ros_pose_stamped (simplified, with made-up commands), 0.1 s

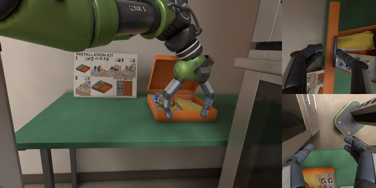R 286 -251 183, 0 0 -100, -76 65 0, 79, tips 0 -49 145, 12 48 146, -12 48 146. L 670 -16 321, 74 18 -65, -47 -55 -69, 35, tips 0 27 146, 12 -25 147, -12 -25 147. Base. Camera -96 -440 343, 70 66 -27, 69 -72 5
right_pose: {position: {x: 0.2864, y: -0.2513, z: 0.1831}, orientation: {x: 0.420, y: -0.907, z: 0.000, w: 0.001}}
right_gripper: {position: 0.0793}
right_thumb: {thumb_x: 0.0000, thumb_y: -0.0488, thumb_z: 0.1453}
right_index: {index_x: 0.0115, index_y: 0.0475, index_z: 0.1464}
right_middle: {middle_x: -0.0115, middle_y: 0.0477, middle_z: 0.1464}
left_pose: {position: {x: 0.6696, y: -0.0162, z: 0.3211}, orientation: {x: -0.819, y: 0.391, z: -0.326, w: 0.265}}
left_gripper: {position: 0.0352}
left_thumb: {thumb_x: 0.0000, thumb_y: 0.0274, thumb_z: 0.1458}
left_index: {index_x: 0.0115, index_y: -0.0246, index_z: 0.1469}
left_middle: {middle_x: -0.0115, middle_y: -0.0252, middle_z: 0.1469}
base: {forward: 0.0000, left: 0.0000, turn_left: 0.000}

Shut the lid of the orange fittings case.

right_pose: {position: {x: 0.2863, y: -0.2512, z: 0.1830}, orientation: {x: 0.420, y: -0.907, z: 0.000, w: 0.001}}
right_gripper: {position: 0.0798}
right_thumb: {thumb_x: 0.0000, thumb_y: -0.0495, thumb_z: 0.1453}
right_index: {index_x: 0.0115, index_y: 0.0479, index_z: 0.1464}
right_middle: {middle_x: -0.0115, middle_y: 0.0481, middle_z: 0.1464}
left_pose: {position: {x: 0.6541, y: -0.0344, z: 0.3007}, orientation: {x: -0.806, y: 0.393, z: -0.334, w: 0.291}}
left_gripper: {position: 0.0419}
left_thumb: {thumb_x: 0.0000, thumb_y: 0.0316, thumb_z: 0.1457}
left_index: {index_x: 0.0115, index_y: -0.0283, index_z: 0.1468}
left_middle: {middle_x: -0.0115, middle_y: -0.0276, middle_z: 0.1470}
base: {forward: 0.0001, left: -0.0001, turn_left: 0.000}
